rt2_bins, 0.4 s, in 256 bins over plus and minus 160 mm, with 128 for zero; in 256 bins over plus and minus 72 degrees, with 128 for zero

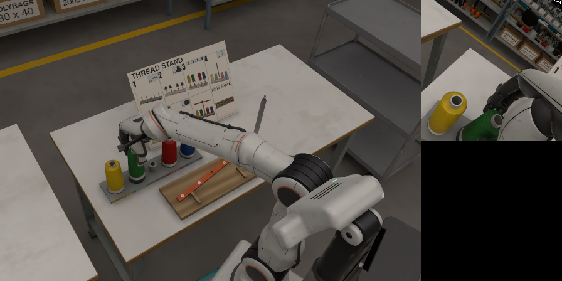R 591 -45 895, 0 2 -100, 94 -34 -1, 41, tips 21 34 176, 34 95 178, 9 96 178, -14 60 80, -31 59 73. Base. Camera -16 523 1890, 34 -58 -74, -81 -58 8

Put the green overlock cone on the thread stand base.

0 128 128 115 128 128 128 207 128 128 128 128 128 128 128 128 128 128 128 128 128 128 128 128 128 128
